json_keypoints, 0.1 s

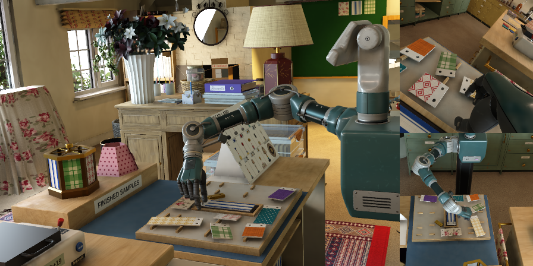R 553 -68 70, -17 -3 -98, -11 99 -1, 28, tips 15 17 124, 15 77 125, 6 44 74, -10 40 66, -21 39 59. Camera -43 1227 597, 40 -89 -21, -91 -40 -6
{"arm": {"points": [574.0, -64.6, 187.6, 556.0, -92.4, 69.8, 550.5, -44.3, 69.2], "thumb": [15.0, 16.8, 124.1], "index": [15.0, 76.8, 125.2], "middle": [6.2, 43.5, 73.9], "ring": [-9.6, 40.1, 65.8], "little": [-21.2, 39.0, 59.4]}}

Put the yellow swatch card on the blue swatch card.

{"arm": {"points": [588.1, -19.4, 189.1, 583.3, -46.1, 69.6, 574.8, 2.8, 69.3], "thumb": [15.0, 15.7, 124.1], "index": [14.9, 77.3, 125.2], "middle": [6.1, 43.5, 74.0], "ring": [-9.7, 40.6, 65.4], "little": [-20.4, 39.0, 58.8]}}
